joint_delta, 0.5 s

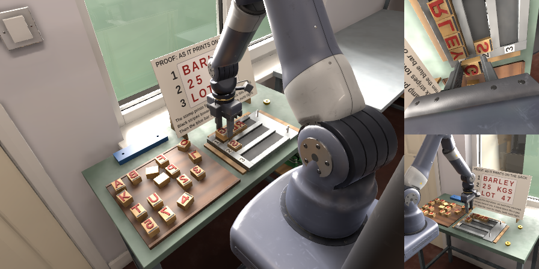R joints 14 45 101 1 34 75, 450 -95 84, 1 0 -100, -100 -1 -1, 39. Torso joints 507. Base. Camera -56 364 621, 63 -46 -63, -64 -77 -8

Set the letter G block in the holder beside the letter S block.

R588512525493463417490 B500500500
